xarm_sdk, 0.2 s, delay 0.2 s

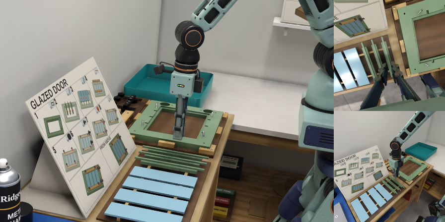R 432 177 934, 0 -1 -100, 0 -100 1, 13. Base. Camera 198 1592 1534, 18 -92 -35, -97 -22 9
arm.set_servo_cartesian([432.0, 177.1, 934.1, 179.5, -0.1, -0.2])
arm.set_gripper_position(80)
base.move(0.0, 0.0, 0.0)

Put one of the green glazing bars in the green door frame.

arm.set_servo_cartesian([432.8, 183.0, 927.4, 179.9, -0.4, -0.2])
